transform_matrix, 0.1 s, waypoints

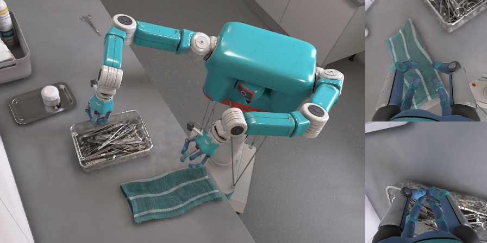R 493 -541 949, 22 -20 -95, 3 98 -20, 3, tips 0 -9 122, 6 0 123, 0 8 122, -6 0 122. L 559 -175 1000, 33 -49 -81, -68 -72 16, 36, tips 0 25 124, 25 0 123, 0 -24 123, -25 0 123. Camera 1190 -159 2030, -60 -6 -80, -27 95 13
right matrix: -0.974 0.027 0.223 0.493 -0.020 0.979 -0.203 -0.541 -0.224 -0.202 -0.953 0.949; gripper: 0.003; thumb: 0.000 -0.009 0.122; index: 0.006 0.000 0.123; middle: 0.000 0.008 0.122; ring: -0.006 0.000 0.122
left matrix: 0.659 -0.677 0.329 0.559 -0.492 -0.718 -0.492 -0.175 0.569 0.162 -0.806 1.000; gripper: 0.036; thumb: 0.000 0.025 0.124; index: 0.025 0.000 0.123; middle: 0.000 -0.024 0.123; ring: -0.025 0.000 0.123

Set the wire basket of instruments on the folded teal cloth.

right matrix: -0.978 -0.005 0.211 0.483 -0.049 0.978 -0.203 -0.498 -0.205 -0.209 -0.956 0.949; gripper: 0.000; thumb: 0.000 0.014 0.104; index: -0.030 0.000 0.087; middle: 0.002 -0.027 0.090; ring: 0.027 0.000 0.090
left matrix: 0.753 -0.536 0.382 0.557 -0.296 -0.794 -0.531 -0.194 0.588 0.287 -0.757 1.007; gripper: 0.035; thumb: 0.000 0.025 0.123; middle: 0.000 -0.025 0.123; ring: -0.024 0.000 0.123
